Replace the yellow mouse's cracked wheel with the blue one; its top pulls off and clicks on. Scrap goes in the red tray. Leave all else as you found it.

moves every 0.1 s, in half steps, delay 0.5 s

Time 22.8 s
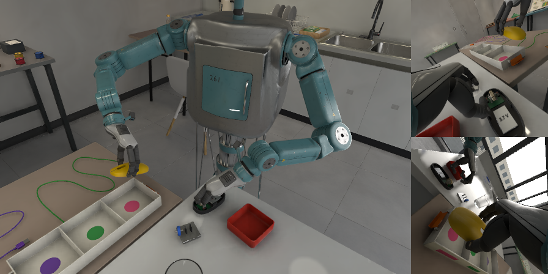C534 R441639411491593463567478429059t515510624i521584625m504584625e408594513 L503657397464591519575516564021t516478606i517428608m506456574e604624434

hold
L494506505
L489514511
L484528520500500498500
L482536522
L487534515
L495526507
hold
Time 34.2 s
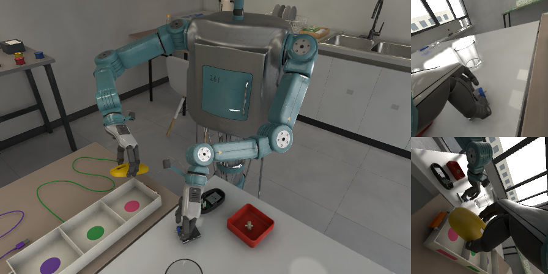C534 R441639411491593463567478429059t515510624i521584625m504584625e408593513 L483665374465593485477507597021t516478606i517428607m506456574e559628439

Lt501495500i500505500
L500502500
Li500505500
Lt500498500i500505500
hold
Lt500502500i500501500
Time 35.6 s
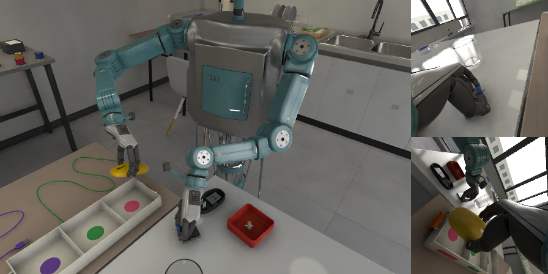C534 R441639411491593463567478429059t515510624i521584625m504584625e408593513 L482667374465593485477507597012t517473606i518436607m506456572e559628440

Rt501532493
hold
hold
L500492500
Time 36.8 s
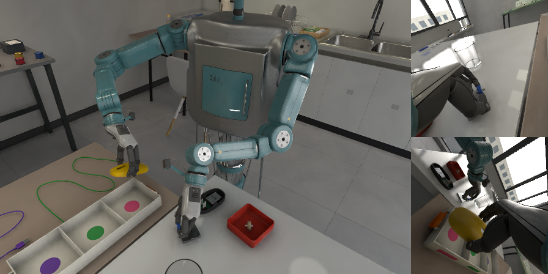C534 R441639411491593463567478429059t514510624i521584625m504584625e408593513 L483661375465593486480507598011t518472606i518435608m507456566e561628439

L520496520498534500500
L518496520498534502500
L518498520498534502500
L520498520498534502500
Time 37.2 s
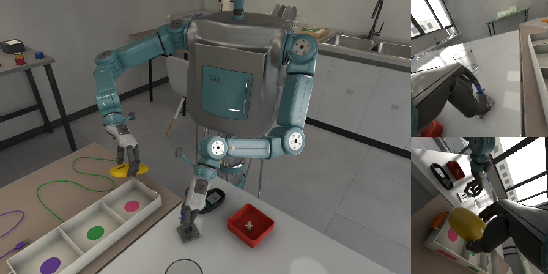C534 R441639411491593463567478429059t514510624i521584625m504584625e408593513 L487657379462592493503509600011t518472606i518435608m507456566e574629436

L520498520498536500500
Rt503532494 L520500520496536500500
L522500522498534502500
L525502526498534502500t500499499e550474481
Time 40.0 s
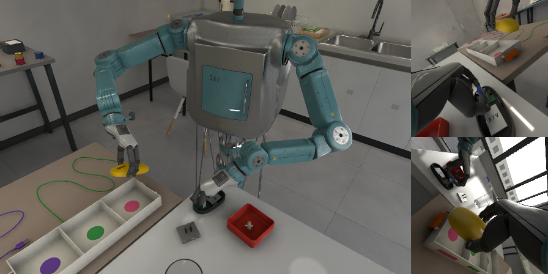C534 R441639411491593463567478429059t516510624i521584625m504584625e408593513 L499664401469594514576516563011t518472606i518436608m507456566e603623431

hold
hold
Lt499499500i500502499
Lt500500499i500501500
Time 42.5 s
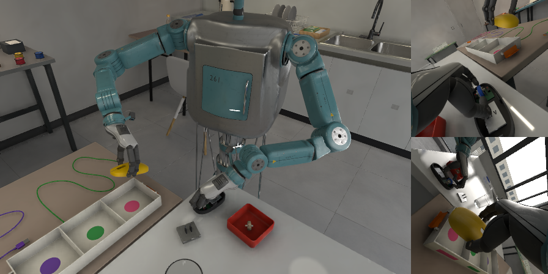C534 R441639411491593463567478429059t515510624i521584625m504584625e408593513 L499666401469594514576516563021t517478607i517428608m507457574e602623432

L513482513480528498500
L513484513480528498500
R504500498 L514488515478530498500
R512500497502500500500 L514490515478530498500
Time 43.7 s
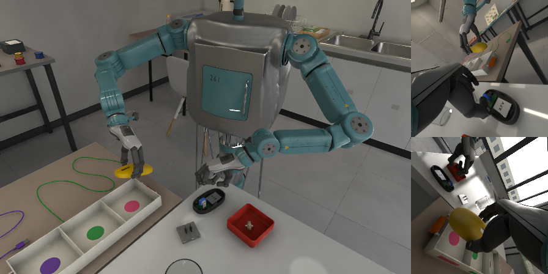C534 R446639410492594467566480428059t515510624i521584625m504584625e410593509 L506652407473596492595528511021t517478607i517428608m507457574e614610425

R569518485514502497500 L509496509478528498500
R569518485514500495500 L509498507478528498500
R567520485514500497500 L507500505480530498500
R567524485512500497500e542504456 L504500504480530498500
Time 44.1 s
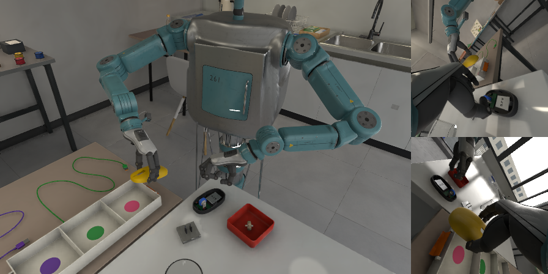C534 R460641408495597476566486426059t515510624i521584625m504584625e416595499 L509650409471594482595527485021t517478607i517428608m507457574e616605423

R567526485510500497500 L504504504478528498500
R563526486510500497500 L502506504478528498500
R559528488508500497500 L502506502478530498500
R553526491506500497500 L500504500480528498500
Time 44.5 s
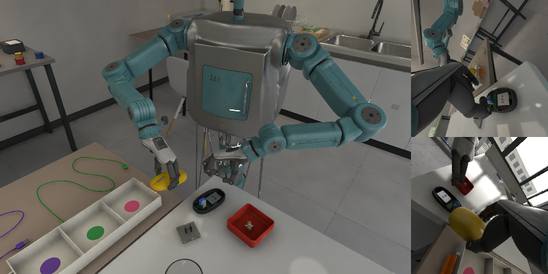C534 R475645405497599487565491425059t515510624i521584625m504584625e424597489 L511650411467591473590521461021t517478607i517428608m507457574e618601421

R543522492506500497500 L500506502482526498500
R534518495 L500504502484522500500
R522512496502500500500 L500502500488516499500
R514506497t503532494 L500502500492508499500
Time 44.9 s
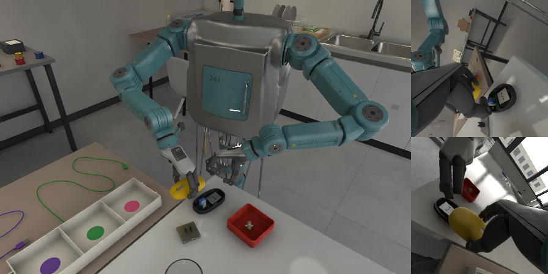C534 R489651402499600495565497424059t515510624i521584625m504584625e434599481 L511650411462586466579512440021t517478607i517428608m507457574e617600420

L500502500496504500500
R502502500
hold
hold
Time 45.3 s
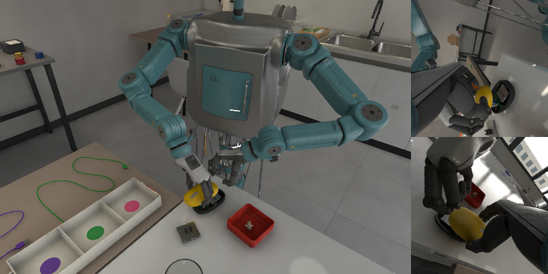C534 R498656401501600498565498424059t515510624i521584625m504584625e440601477 L511651411456582463567502426021t517478607i517428608m507457574e616599419

hold
hold
hold
R509502509 L500504498t501494500i501506500
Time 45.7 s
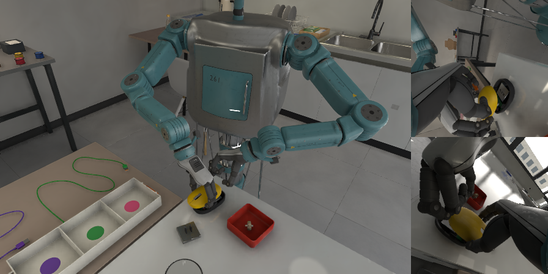C534 R499656400501600499565499424059t515510624i521584625m504584625e441602477 L511651411455581462565500424021t517478607i517428608m507457574e616599419

R516506517502502500500 L498508496t501488500i502512500
R518518518 L493516495500500498500i502512500
R516526517 L491522493t500492499i500506499
R511526511 L491526491i500504499
R504522504 L493522493t500501500i500501500e488504497
R502518500 L495516494t500506499i501504499m500500499
R500514500 L496510496t500502500i500501500m499500500
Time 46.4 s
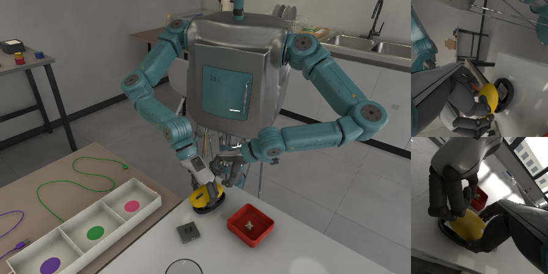C534 R501657403501600499564499423059t515510624i521584625m504584625e441603478 L511652411455581462565500424009t518471607i518437608m507457574e615600419

Lt500499500
Lt500497499i500501499m500500499
Lt500499500i500499500m501500500
Li500501500
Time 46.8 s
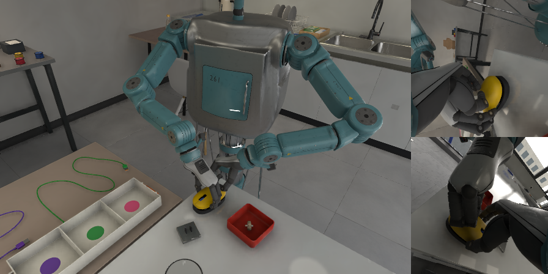C534 R503663404501600499564499423059t515510624i521584625m504584625e443605479 L509657409456581462565500424002t518466606i518441608m507457574e612602419

Lt500498499i500502499m500500499
Lt500500501i500500501m499500500
Lt500497499i500501499m499500500
R498506500 L500504498t500500501i500499501m500500501
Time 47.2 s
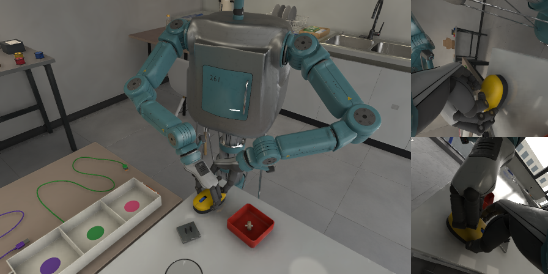C534 R503663404501600499564499423059t515510624i521584625m504584625e443606479 L509658409456581462565500424002t518466606i519443607m507457574e612602419

R498508500 L500510498t500499500i500499500
R498510500 L500512500t500499501
R498512500 L500512500
R498514502 L500514500
R496516502 L500518500i500499501
L500522500
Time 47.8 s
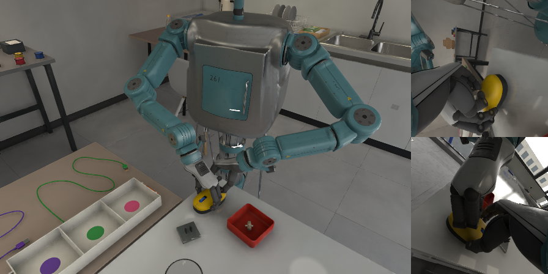C534 R503663404501600499564499423059t515510624i521584625m504584625e443606479 L509659409456581462565500424000t518465606i519443608m506457574e612602419

R498516500 L502524500t500501501
R498518500 L502524500t501499500i500501501m500500499
Lt501497499i500503500m500500497
Lt501496499i500503500
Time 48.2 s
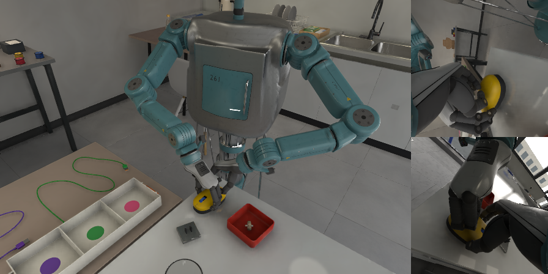C534 R503664404501600499564498423059t515510624i521584625m504583625e443606479 L509660409455581461565500424000t518464606i519443607m506457574e612603419

Lm500500497
Lm500500497
L508522497m500500497
R496516500 Lt501500501i500500502
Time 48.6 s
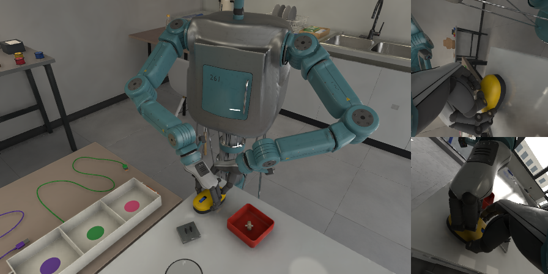C534 R503664404501600499564498423059t515510624i521584625m504583625e443606479 L508660409455580461565500424000t517464605i519444605m506457574e611603419

R496510500 L508514497t502507510i498492512m499500500
R498506500 L508506497t498529520i495469521m500500502
R498502500 L508496497t496548518i494451518
R498498500 L508496501t499546511i497452510m500500502
R500496498 L514494517t501529499i499454498m500500502
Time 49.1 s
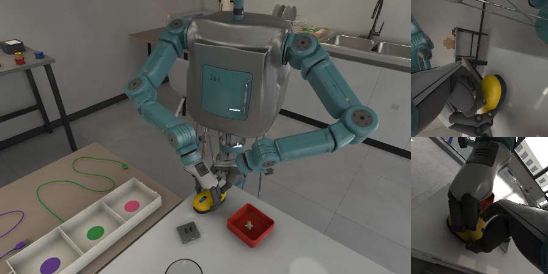C534 R503664404501600499564498423059t515510624i521584625m504583625e443606479 L508661409455580462565501424000t517461604i519445605m507457568e611604419

R498494498 L522474522t501511498i502486496m500500504
L528476523i501497499
L520484516
Li500502501
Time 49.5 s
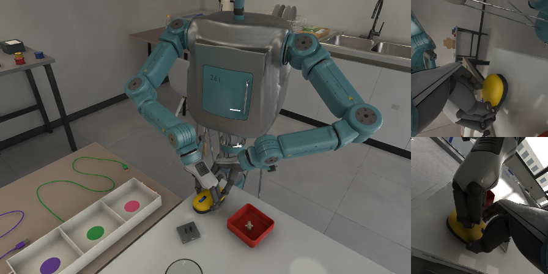C534 R503664405501600499564499424059t514510624i521583625m504583625e443606479 L510659410456581462565500424056t514502625i513405626m506457570e613602419

hold
L502500500
hold
hold
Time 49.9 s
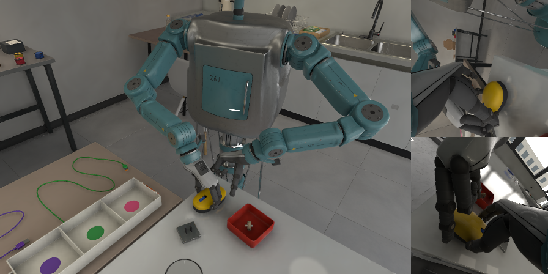C534 R503663405501600499564499423059t515510624i521584625m504583625e443606479 L514654413456581462565500424073t515513623i515393623m506457574e617600420

hold
hold
R500502500
R500504500
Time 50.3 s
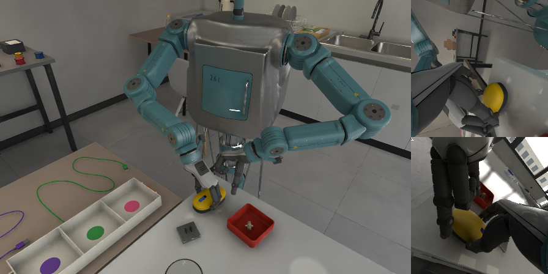C534 R503663404501600499564499423059t515510624i521584625m504583625e443606479 L514654414456581462565500424072t515513623i515394624m506457574e619599421

R500506500
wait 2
Rt502525496i499485498m500492499 L504498500
Rt501508500i500495500m500497500 L508496499
R500498500t500499500i500501500m500501500 L518492496
R500494500t500499500i500501500m500501500 L527488493
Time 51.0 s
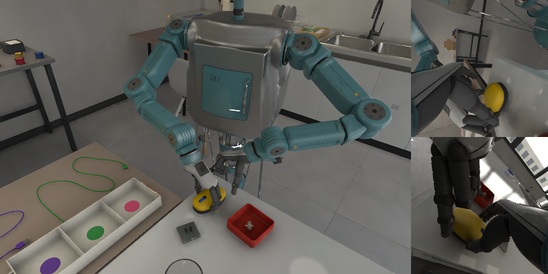C534 R503664404501600499564499423059t515510624i521583625m504583625e443606479 L514654414456581462565500424072t515513623i515394624m506457574e619599421

R500478500t500499500i500502500m500502500 L537482492
R498458502t500499500i500502500m500502500 L546478493
R486442518492500499500t500494500i500505500m500505500e457476512 L553474491
R467436535483500496500t500490500i500510500m500510500 L557472488
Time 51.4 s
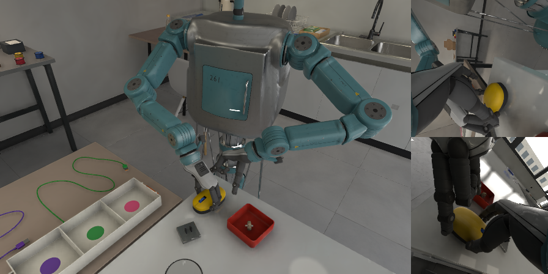C534 R503664404501600499564499423061t515509624i521584625m504584625e443606479 L516653414456581462565500424072t515513623i515394624m506457574e620598421

R447440554475500494500t500487500i500514500m500514500 L555472490
R436450565469500493500t500486499i500514499m500516500 L550476493
R440462564469500493500 L539480492
R447468555473500495500 L531486493
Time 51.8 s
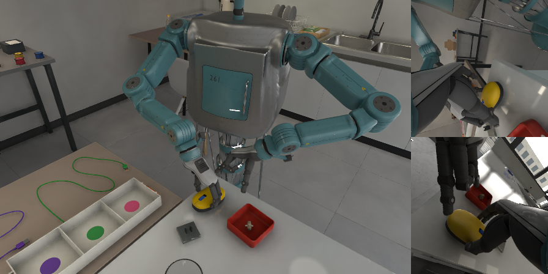C534 R503657405501600499564498423065t515506624i521587625m504586625e438603479 L524649412456581462565500424072t515513623i515394624m506457574e629592424

R464478538481498496500 L521492494
R478486522488498497500 L514496497
R489496511
R496500502 L502500500
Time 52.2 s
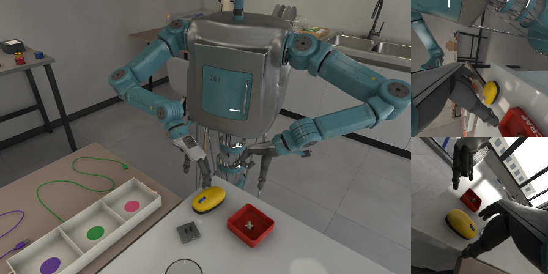C534 R491645416505598479564481425096t515490624i521604625m504604626e420603497 L536643410456581462565500424072t515513623i515395624m506457574e637585430

hold
hold
hold
hold
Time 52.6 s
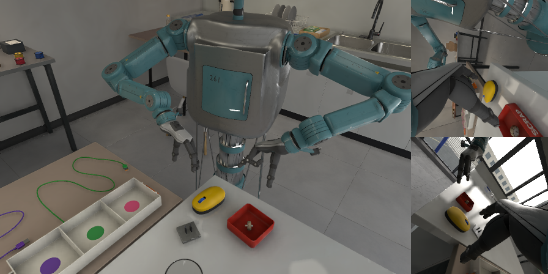C534 R484641423507594466564469429096t515488623i521606624m504606626e415603508 L540641409456581462565500424072t515513623i515395624m506457574e639582431

hold
hold
hold
hold
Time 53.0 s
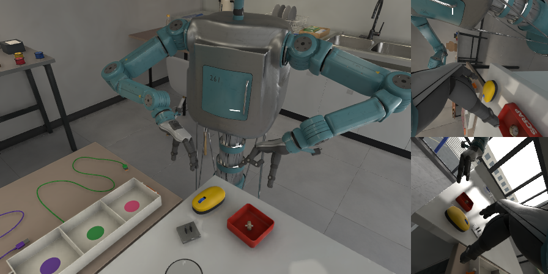C534 R484641423507594466564469429096t515488623i521606624m504607626e415603508 L540641409456581462565500424072t515513623i515395624m506457574e639582431

hold
hold
hold
hold
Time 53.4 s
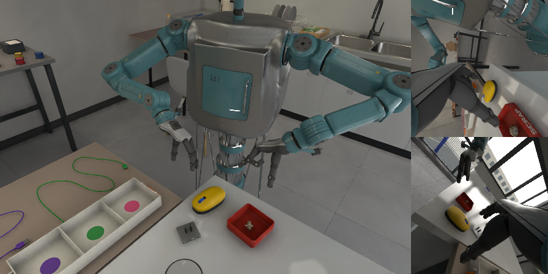C534 R484641423507594466564470429096t515488623i521606624m504607626e415603508 L540641409456581462565500424072t515513623i515395624m506457574e639582431

hold
hold
hold
hold
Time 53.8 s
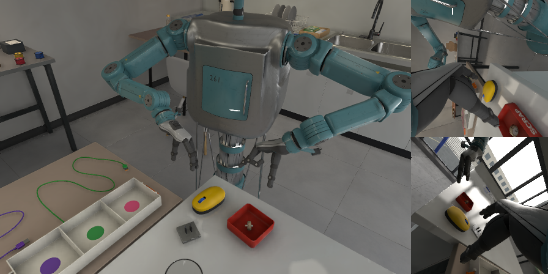C534 R484641423507594466564470429096t515488623i521606624m504607626e415603508 L540641409456581462565500424072t515513623i515395624m506457574e639582431

done
